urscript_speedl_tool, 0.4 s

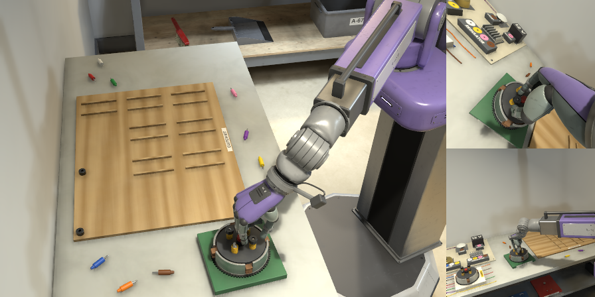R 66 894 720, 1 100 2, -94 2 -35, 10, tips 15 26 122, 15 69 123, 7 34 80, -9 31 76, -18 32 68. Base. Camera 1847, 0 67 74, 100 0 0

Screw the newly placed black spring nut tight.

speedl(in_tool([0.000, 0.000, 0.001, -0.01, 0.00, -1.99]), a=5)
rq_move(225)
set_thumb([0.000, 0.000, 0.000])
set_index([0.000, 0.000, 0.000])
set_middle([0.000, 0.003, 0.009])
set_ring([0.000, 0.001, 0.003])
set_little([0.000, 0.002, 0.003])
set_base([0.000, 0.000, 0.000])
